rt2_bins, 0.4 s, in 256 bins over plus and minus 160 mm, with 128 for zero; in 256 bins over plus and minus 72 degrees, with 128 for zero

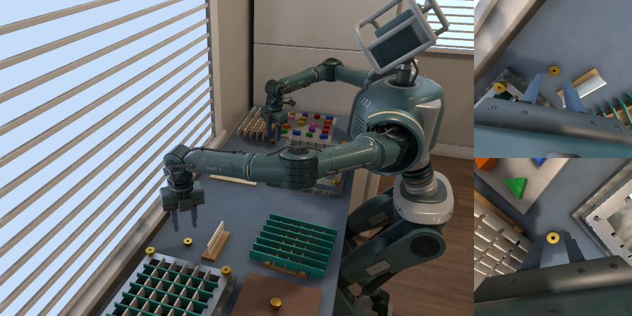R 464 -201 34, 0 0 -100, -85 53 0, 40. L 546 471 80, 0 0 -100, -80 -59 0, 40. Base. Camera 121 1239 799, 28 -81 -51, -95 -32 -1

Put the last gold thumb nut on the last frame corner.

0 128 128 116 128 128 128 227 128 128 128 128 128 128 162 128 128 128
